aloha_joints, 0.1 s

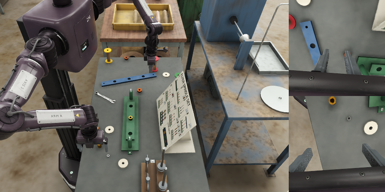R joints 85 82 -129 130 -54 -27 -156, 247 -302 156, -1 0 -100, 96 27 0, 110. L joints 88 74 -123 112 -57 -13 -39, 351 347 157, 0 0 -100, 30 -96 0, 33. Torso joints 870. Base. Camera 621 -809 1124, -18 67 -72, 96 27 2
[1.527, 1.296, -2.143, 1.956, -0.991, -0.233, -0.676, 0.30, 1.477, 1.426, -2.252, 2.266, -0.937, -0.474, -2.729, 1.00, 0.870, 0.000, 0.000, 0.000]

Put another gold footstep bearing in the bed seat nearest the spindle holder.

[1.528, 1.296, -2.142, 1.957, -0.992, -0.233, -0.676, 0.30, 1.471, 1.416, -2.252, 2.265, -0.931, -0.478, -2.709, 1.00, 0.870, 0.000, 0.000, 0.000]
